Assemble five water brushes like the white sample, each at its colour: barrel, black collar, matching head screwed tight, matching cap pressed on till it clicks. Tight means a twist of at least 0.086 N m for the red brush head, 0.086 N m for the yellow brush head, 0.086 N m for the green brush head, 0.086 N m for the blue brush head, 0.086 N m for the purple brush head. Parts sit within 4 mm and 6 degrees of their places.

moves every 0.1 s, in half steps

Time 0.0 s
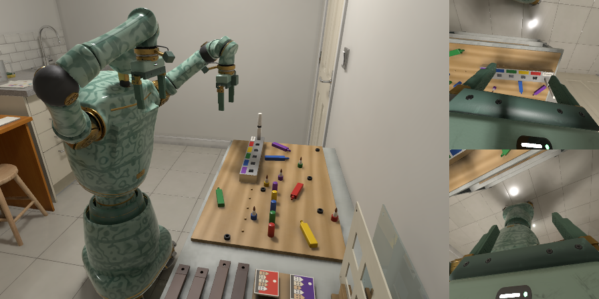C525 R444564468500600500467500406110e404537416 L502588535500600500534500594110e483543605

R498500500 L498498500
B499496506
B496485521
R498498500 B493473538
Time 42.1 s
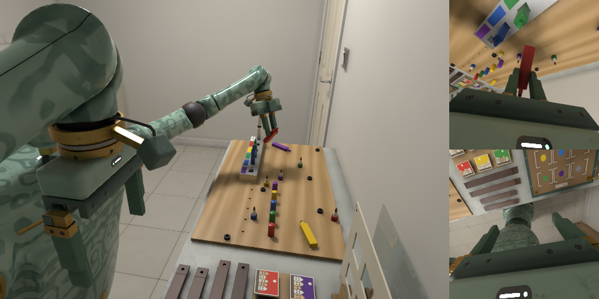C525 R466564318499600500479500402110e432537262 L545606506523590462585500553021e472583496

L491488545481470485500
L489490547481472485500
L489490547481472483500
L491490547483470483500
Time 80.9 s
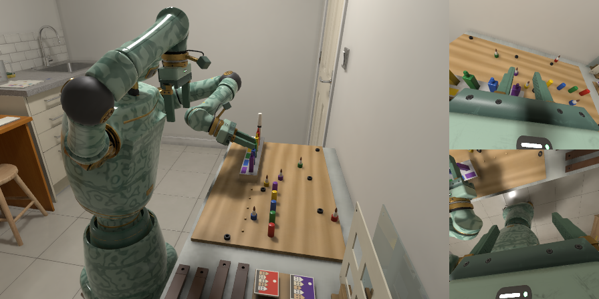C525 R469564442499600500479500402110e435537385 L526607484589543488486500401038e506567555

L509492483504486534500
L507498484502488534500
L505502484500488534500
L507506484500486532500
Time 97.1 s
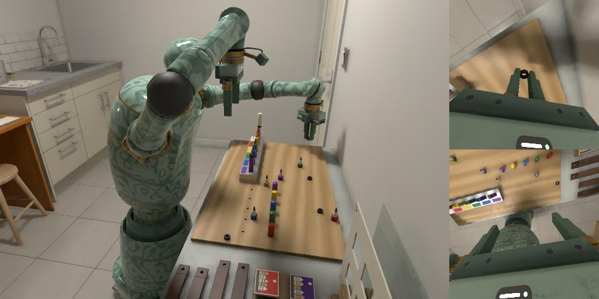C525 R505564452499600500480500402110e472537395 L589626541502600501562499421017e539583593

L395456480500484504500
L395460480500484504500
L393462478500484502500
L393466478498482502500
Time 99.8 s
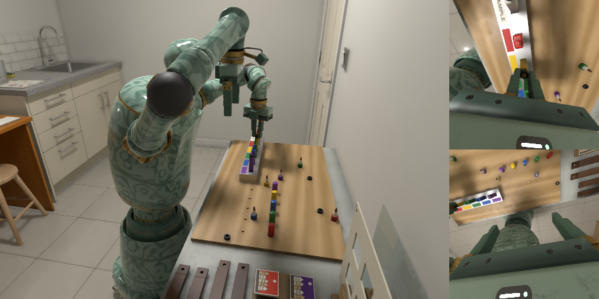C525 R505564452500600500480500402110e472537395 L533620531500600500583500444017e531567603

hold
hold
L498500500500500500521
hold
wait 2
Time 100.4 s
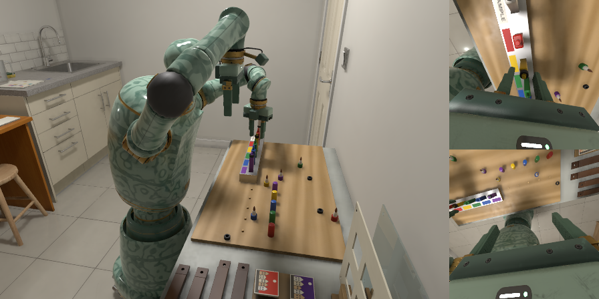C525 R505564452499600500480500402110e472537395 L533620530500600500583500444038e531567603

L502482504500498500500
L511454509500496500500
L525438523500492500500
L547442543500486500500
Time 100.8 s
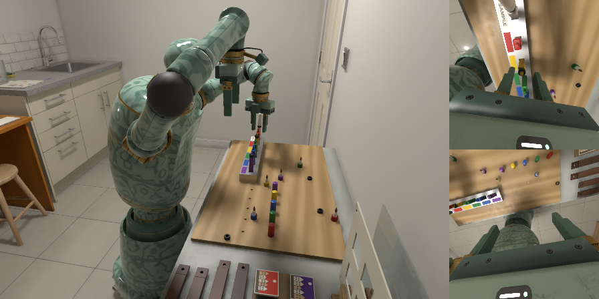C525 R505564452500600500480500402110e472537395 L536612533500600500584500447038e529563605

L566460558500482500500
L576482566500478500500
L578504568500478500500
L576520566502478498500
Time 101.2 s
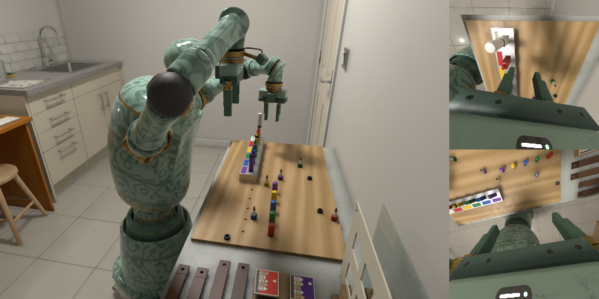C525 R505564452500600500480500402110e472537395 L552607546499600499592500460038e524565612

L572534562502480498500
L559544553502482498500
L544548539500488498500
L525542521500494498500
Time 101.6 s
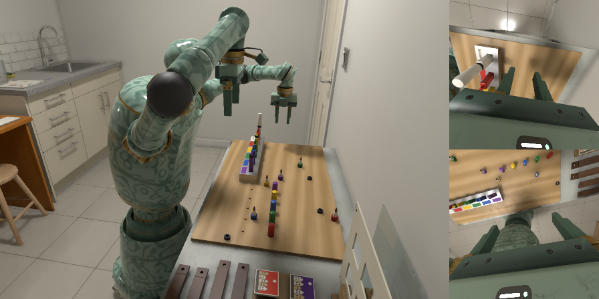C525 R505564452500600500480500402110e472537395 L565616558500600499596500472038e523572616

L510528507
L502512502502498500500
hold
hold
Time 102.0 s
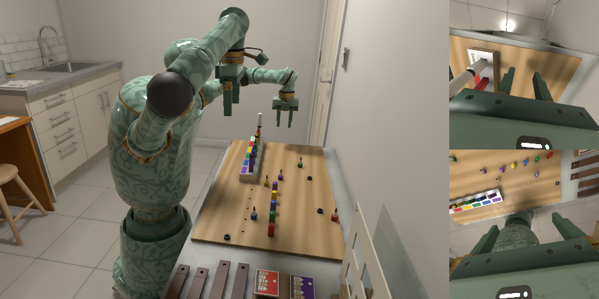C525 R505564452500600500480500402110e472537395 L566620559500600500596500473038e523574616

hold
B500495500
B500487500
B500478501
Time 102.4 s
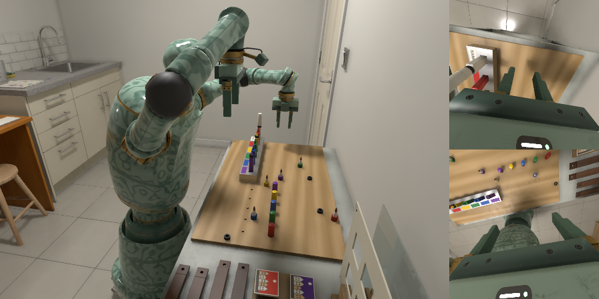C525 R505564449499600500480500402110e472537393 L566620555500600500596500473038e523574614

B500469501
B501461501
B501453501
B500447501
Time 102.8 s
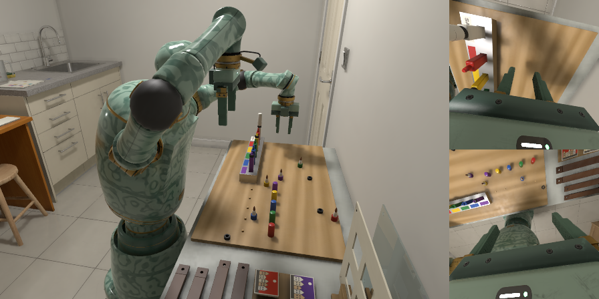C525 R501564431499600500480500402110e469537377 L562620538500600500596500474038e519574598

B500442501
B501438501
B501436501
B501434501
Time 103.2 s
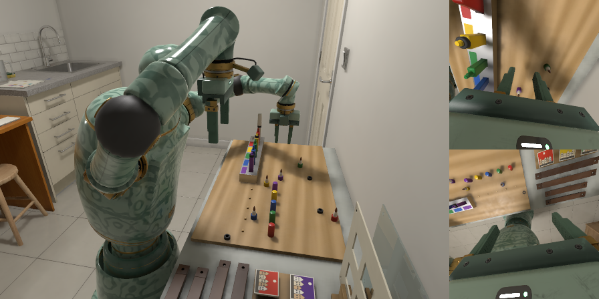C525 R496564405499600500480500402110e464537351 L557620511500600500597500474038e514574572

B501434501
B500435501
B500437501
B501441501
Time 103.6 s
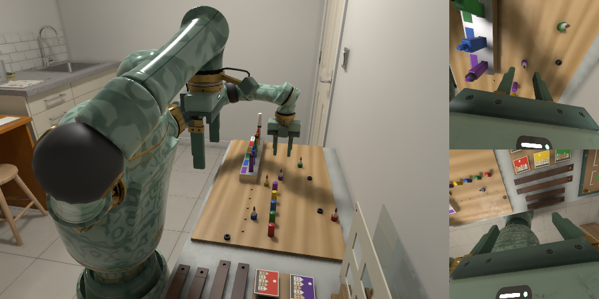C525 R491564380499600500481500402110e459537323 L551620487500600500597500474038e508574545

B501447501
B500452501
B500460501
B500468500
